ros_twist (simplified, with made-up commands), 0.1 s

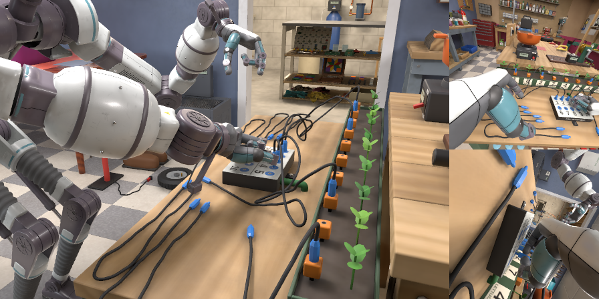R 883 -32 62, 84 46 -30, -50 86 -9, 0, tips 25 43 133, 27 68 136, 9 56 79. L 694 286 198, 17 -62 -77, -96 -27 0, 50, tips 21 -10 153, 22 -106 155, 9 -54 92. Base. Camera 1084 -857 409, -35 86 -37, 93 37 0

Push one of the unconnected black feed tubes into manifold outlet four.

right_twist: {linear: {x: 0.004, y: 0.001, z: -0.014}, angular: {x: 0.08, y: 0.15, z: 0.00}}
right_gripper: {position: 0.000}
right_thumb: {thumb_x: 0.000, thumb_y: 0.000, thumb_z: 0.000}
right_index: {index_x: 0.000, index_y: 0.000, index_z: 0.000}
right_middle: {middle_x: 0.000, middle_y: 0.000, middle_z: 0.000}
left_twist: {linear: {x: 0.000, y: 0.000, z: 0.000}, angular: {x: 0.00, y: 0.00, z: 0.00}}
left_gripper: {position: 0.050}
left_thumb: {thumb_x: 0.000, thumb_y: 0.000, thumb_z: 0.000}
left_index: {index_x: 0.000, index_y: 0.000, index_z: 0.000}
left_middle: {middle_x: 0.000, middle_y: 0.000, middle_z: 0.000}
cmd_vel: {linear: {x: 0.000, y: 0.000}, angular: {z: 0.00}}
